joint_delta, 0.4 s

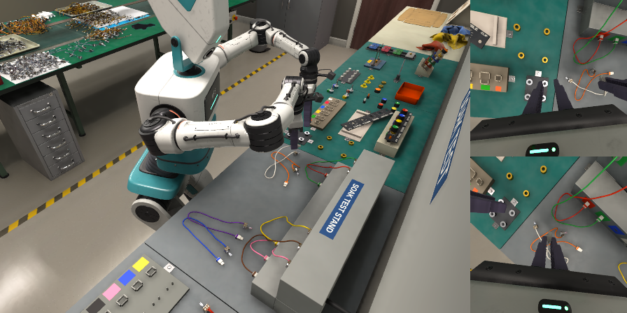R joints 107 12 -98 96 100 -75 74, 439 46 108, 14 14 -98, 17 -98 -12, 11. L joints 110 51 -103 104 102 -77 43, 487 202 112, 14 -16 -98, -16 -98 14, 28. Torso joints 271. Base. Camera 380 -895 820, -13 75 -65, 98 18 2

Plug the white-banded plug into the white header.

R551601494630504510693489 L501412470554441507806500 B500500500
